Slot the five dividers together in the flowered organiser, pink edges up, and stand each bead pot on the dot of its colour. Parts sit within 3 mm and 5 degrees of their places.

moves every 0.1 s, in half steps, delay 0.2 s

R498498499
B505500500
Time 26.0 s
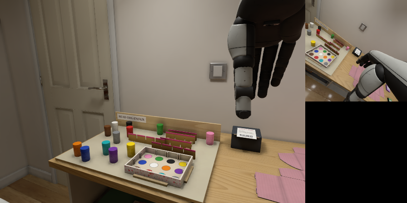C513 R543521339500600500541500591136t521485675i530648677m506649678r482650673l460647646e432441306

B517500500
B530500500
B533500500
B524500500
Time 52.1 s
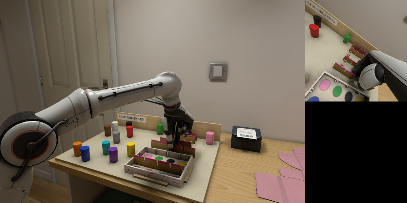C513 R516587430494599489545512589000t522557675i533574677m511575677r486558582l469558574e431541341

R462474438494496504500m497485492r499502499l500501499
R455490429492494506500
R461504442492496504500
R472510458492498504500r500502499
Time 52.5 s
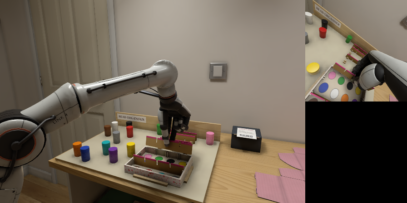C513 R509581418493599485542517589000t522557675i533574677m510575677r486560580l469560572e424537335

R486508478
hold
hold
hold
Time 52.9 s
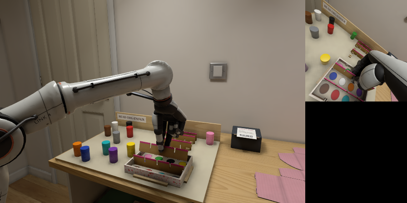C513 R505583413491598482541520589000t522557675i533574677m510575677r486561579l469560572e421536332

hold
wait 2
R499500497503498499500
R497502497510498497500
R498502495510500495500
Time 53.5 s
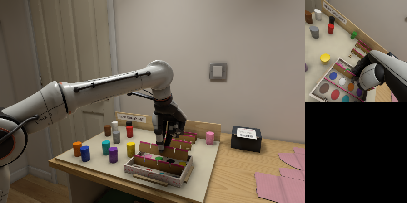C513 R505583413491598482541520589000t522557675i533574677m510575677r486561579l469560572e421536332

R499502497
R500506500
R500508500
R500506500
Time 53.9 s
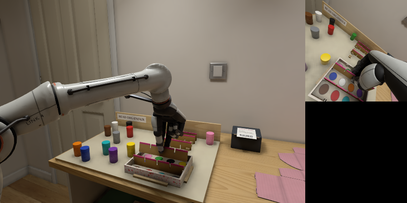C513 R505584413494599487541515590000t522557675i533574677m510575677r486561579l469560572e418535329

R501502503
R501502504500498500500
R501502504500496500500
R501500503
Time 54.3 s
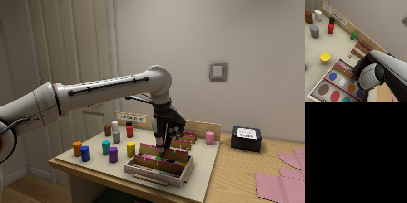C513 R505585413494599486540515590000t522557675i533574677m510575677r486561579l469560572e419535330

R500500500503498499500
R500500500503500499500
R500498500503506499500
R499498497505508498500
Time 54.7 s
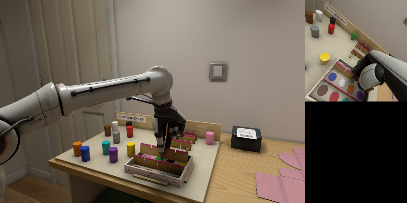C513 R505586414494599487539514591000t522557675i533575677m510574677r486561579l469560572e419535330

R498498495510506495500
R495498490516502491500t503530487i497485494m497484491
R492500487524498487500
R493500485528496487500
